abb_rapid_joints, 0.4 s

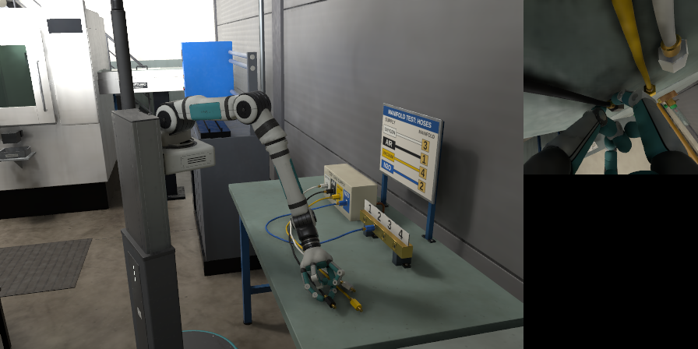R joints 66 74 83 63 -29 -29, 242 -664 16, -17 -68 -72, -18 -69 70, 38, tips 0 28 100, 15 -4 146, 16 21 108, -16 22 108, -15 -4 146. Torso joints 907. Base. Camera -529 -1546 776, 50 81 -30, 84 -53 -2
MoveAbsJ [65.6,74.0,83.3,62.5,-29.5,-29.4], vmax, fine, tool0;
g_MoveTo 38.4;
Set_thumb [0.0,27.7,100.1];
Set_index [14.5,-3.9,146.0];
Set_middle [16.2,21.4,108.4];
Set_ring [-15.7,22.1,108.4];
Set_little [-15.1,-3.7,146.2];
Set_torso [907.4];
Set_base [0.0,0.0,0.0];

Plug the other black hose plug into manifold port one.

MoveAbsJ [65.6,74.1,83.2,62.5,-29.4,-29.3], vmax, fine, tool0;
Set_thumb [0.0,27.6,99.7];
Set_index [-3.4,0.1,135.2];
Set_middle [15.7,21.0,108.9];
Set_ring [-16.4,21.7,108.3];
Set_little [0.7,-1.1,137.8];
Set_base [0.1,-0.1,0.0];
